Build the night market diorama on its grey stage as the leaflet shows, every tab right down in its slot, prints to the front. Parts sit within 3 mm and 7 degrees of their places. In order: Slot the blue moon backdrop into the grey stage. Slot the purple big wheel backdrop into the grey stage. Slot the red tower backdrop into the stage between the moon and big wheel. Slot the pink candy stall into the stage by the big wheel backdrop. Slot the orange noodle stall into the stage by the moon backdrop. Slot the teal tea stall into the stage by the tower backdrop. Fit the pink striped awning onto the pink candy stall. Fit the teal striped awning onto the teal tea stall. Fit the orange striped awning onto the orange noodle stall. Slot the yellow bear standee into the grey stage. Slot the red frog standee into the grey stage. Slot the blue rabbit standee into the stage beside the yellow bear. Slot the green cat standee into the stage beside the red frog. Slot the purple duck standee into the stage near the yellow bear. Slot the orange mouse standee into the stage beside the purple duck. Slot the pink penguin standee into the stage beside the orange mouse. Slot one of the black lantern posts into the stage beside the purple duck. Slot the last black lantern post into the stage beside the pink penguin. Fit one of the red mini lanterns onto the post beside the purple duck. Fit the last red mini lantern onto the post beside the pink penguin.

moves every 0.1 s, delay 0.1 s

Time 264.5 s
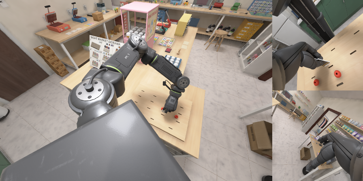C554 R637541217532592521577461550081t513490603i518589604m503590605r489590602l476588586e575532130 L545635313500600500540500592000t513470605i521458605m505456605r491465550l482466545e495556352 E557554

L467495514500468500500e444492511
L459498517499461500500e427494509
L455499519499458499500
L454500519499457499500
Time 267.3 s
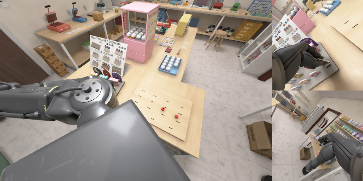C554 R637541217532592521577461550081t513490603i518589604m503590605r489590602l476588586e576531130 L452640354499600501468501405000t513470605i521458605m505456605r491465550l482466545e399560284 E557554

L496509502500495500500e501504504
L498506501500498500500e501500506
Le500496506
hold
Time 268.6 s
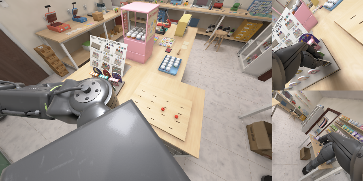C554 R637541217532592521577461550081t513490603i518589604m503590605r489590602l476588586e576531130 L451643355499600501472501404000t513470605i521458605m505456605r491465550l482466545e399561286 E557554

hold
L500502500e501501503
L500504500e501499506
L500506500e501499507
L500507500e501499507
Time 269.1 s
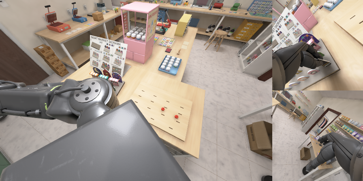C554 R637541217532592521577461550081t513490603i518589604m503590605r489590602l476588586e576531130 L451643355499600501471501404000t513470605i521458605m505456605r491465550l482466545e399560287 E557554

L501507500e501500507
L501507500e501500507
L500507500e501500507
L500506500e501499507
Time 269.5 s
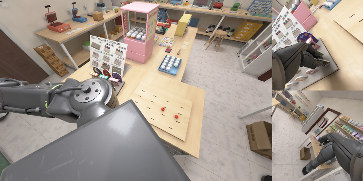C554 R637541217532592521577461550081t513490603i518589604m503590605r489590602l476588586e576531130 L451646355499600501472501404000t513470605i521458605m505456605r491465550l482466545e399560290 E557554

L500505500e501498507
L500504500e501498506
Le501497506
hold
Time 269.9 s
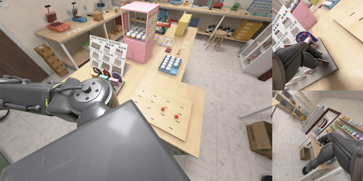C554 R637541217532592521577461550081t513490603i518589604m503590605r489590602l476588586e576531130 L451648355499600501472501404000t513470605i521458605m505456605r491465550l482466545e400559292 E557554

Le501498505
hold
hold
hold
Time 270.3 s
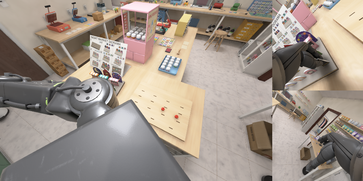C554 R637541217532592521577461550081t513490603i518589604m503590605r489590602l476588586e576531130 L451647355499600501472501404000t513470605i521458605m505456605r491465550l482466545e400558293 E557554

hold
Lt501496499i499502499m500502499e500499501
L500500500t500499500i500501500m500501500e501497504
Lt500501500i500499500m500499500e501493507
L500499500t500502500i500498500m500498500
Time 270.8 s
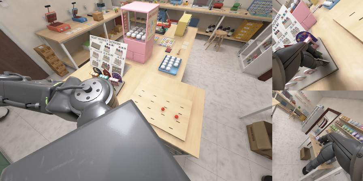C554 R637541217532592521577461550081t513490603i518589604m503590605r489590602l476588586e576531130 L451647355499600501472501404001t513471605i521457606m506456606r491465550l482466545e400557294 E557554

L500498500t500502500i500497500m500497500e500492505
L500496500t500502500i500498499m500497500e500489506
L500488499t500508499i502486499m500490500r500500502l500500501e501482508
L500480499t500512499i500482499m500486500l501501502
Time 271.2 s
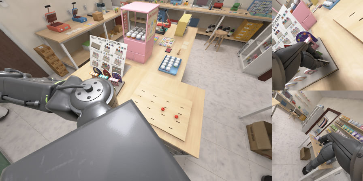C554 R637541217532592521577461550081t513490603i518589604m503590605r489590602l476588586e576531130 L451647355499600501471501404006t512473605i520457605m506453605r491465550l482466545e400554296 E557554

L501471500500501500500t500511500i499486500m500486500r500500503l501501503
L504467500500503500500t500505500i499490501l501501503
L510471501500506500500
L518479501500510500500i500497500r500500502
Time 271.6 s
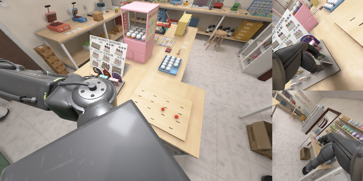C554 R637541217532592521577461550081t513490603i518589604m503590605r489590602l476588586e576531130 L452638355499600501470501405033t512484605i520439605m506438605r491465553l482467548e401544297 E557554

L535489501500518500500l500500501
L551496501500526500500l500500501
L564501500500533500500r500501501
L571504499500538500500
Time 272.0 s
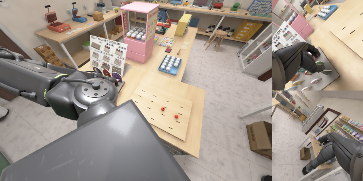C554 R637541217532592521577461550081t513490603i518589604m503590605r489590602l476588586e576531130 L464634356499600501451501413033t512484604i520438605m506437605r491465554l482467550e405541308 E557554

L574506496499540500500
L574506493499541499500
L574506489499541499500
L573506485500541499500
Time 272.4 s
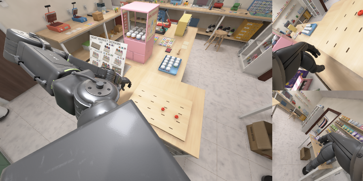C554 R637541217532592521577461550081t513490603i518589604m503590605r489590602l476588586e576531130 L487636355499600501418500443033t512484604i520438605m506437605r491466555l482467550e417541328 E557554

L571506479500540499500
L569506475499540499500
L567506471499540499500
L566505467499540499500
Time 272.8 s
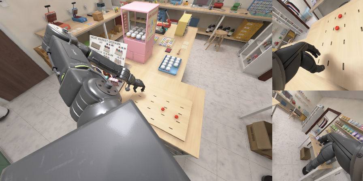C554 R637541217532592521577461550081t513490603i518589604m503590605r489590602l476588586e576531130 L510638348499600501401499485033t512484604i520438605m506437605r491466555l482467550e432547342 E557554

L564504463499541499500
L563504459499541499500
L562503456499542499500e550556513
L559504455499541499500
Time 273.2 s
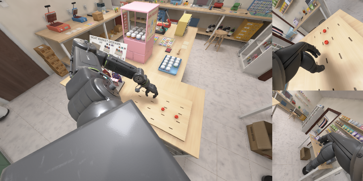C554 R637541217532592521577461550081t513490603i518589604m503590605r489590602l476588586e576531130 L528640339499600500403499524033t512484604i520438605m506437605r491466555l482467550e441561347 E557554

L551508459500536499500
L540513466500529499500
L525515477500519499500
L512516487500511499500
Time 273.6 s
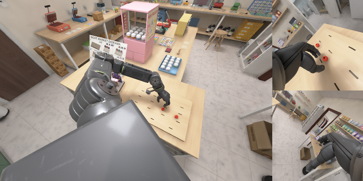C554 R637541217532592521577462550081t513490603i518589604m503590605r489590602l476588586e575531130 L546643326499600500421500561033t512484604i520438605m506437605r491466555l482467550e459577349 E557554

L504514494
L500512498
L500508500
L500505500
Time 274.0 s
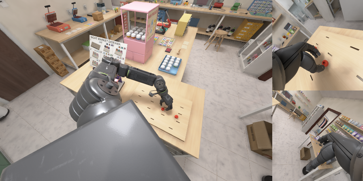C554 R637541217532592521577461550081t513490603i518589604m503590605r489590602l476588586e576531130 L549648323500600500427500568033t512484604i520438605m506437605r491466555l482467550e464582348 E557554

hold
hold
hold
hold
hold
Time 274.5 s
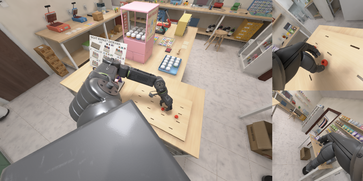C554 R637541217532592521577461550081t513490603i518589604m503590605r489590602l476588586e575531130 L549649323500600500427500568033t512484604i520438605m506437605r491466555l482467550e464582348 E557554

hold
L498499499
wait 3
L499504500
L498509500
